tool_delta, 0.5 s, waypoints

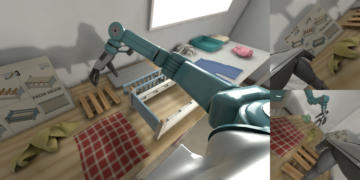R -146 351 415, 0 100 0, -81 0 -58, 96, tips 15 -12 123, 21 106 124, 4 106 125. L -474 383 46, 0 100 0, 58 0 -81, 96, tips 15 12 123, 21 -106 124, 4 -106 125. Base. Head -36 46. Camera 1303, 0 72 70, 100 0 0

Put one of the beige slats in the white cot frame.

R490494524500500499488t500511501i500488501m500488500 E500500
